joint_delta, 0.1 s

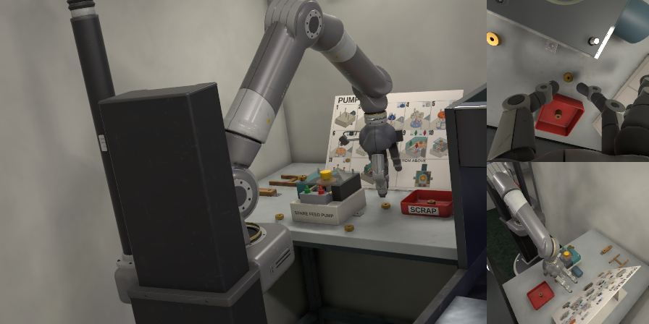R joints 33 33 21 96 -31 63 -33, 604 -167 68, 0 0 -100, 99 16 0, 32, tips 0 -29 176, 30 125 156, 0 27 178, -30 125 157. Torso joints 655. Camera -987 -661 597, 84 48 -24, 46 -87 -16

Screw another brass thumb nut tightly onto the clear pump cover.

R503511504502495487475499t500500500i500500500m500500500r500500500
